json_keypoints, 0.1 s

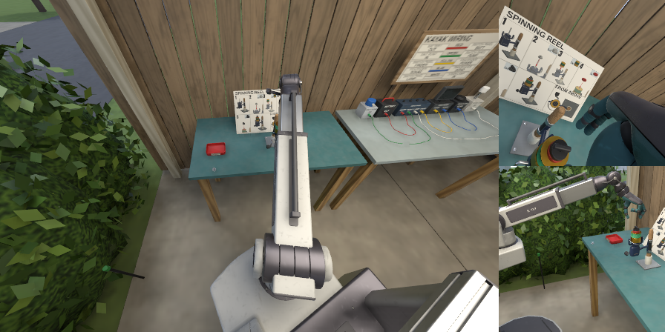R 642 -413 319, 1 0 -100, 71 -70 0, 49, tips 15 16 122, 23 80 123, 6 81 123, -9 32 78, -19 32 70. Base. Camera 21 133 826, 56 -31 -77, -48 -88 0
{"arm": {"points": [641.3, -413.9, 439.0, 617.5, -389.1, 318.9, 666.9, -437.7, 319.1], "thumb": [15.4, 16.0, 122.1], "index": [23.3, 79.8, 123.0], "middle": [6.4, 80.8, 122.8], "ring": [-9.0, 31.6, 77.8], "little": [-18.5, 32.4, 69.9]}, "base": [0.0, 0.0, 0.000]}

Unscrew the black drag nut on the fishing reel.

{"arm": {"points": [646.5, -417.3, 425.1, 630.7, -386.1, 304.9, 663.1, -449.8, 305.3], "thumb": [15.4, 14.3, 122.0], "index": [23.3, 80.9, 123.0], "middle": [7.1, 81.2, 122.8], "ring": [-9.0, 31.4, 77.3], "little": [-18.1, 32.8, 70.4]}, "base": [-0.3, -0.1, 0.000]}
